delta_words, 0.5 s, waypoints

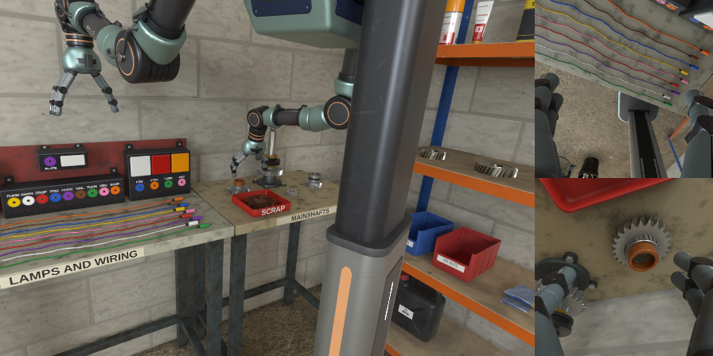R -49 357 1213, -14 94 31, -93 -2 -36, 102, tips 0 -60 146, 12 59 147, -12 59 147. L -464 110 864, 0 100 0, 60 0 80, 126, tips 0 75 145, 12 -74 147, -12 -74 147. Base. Camera 449, 2 30 95, 100 -6 0

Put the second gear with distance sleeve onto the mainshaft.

R left 28 down 15 near 8 tipnear 1 close 1t500500500i500500500m500500500 L right 0 B500499500
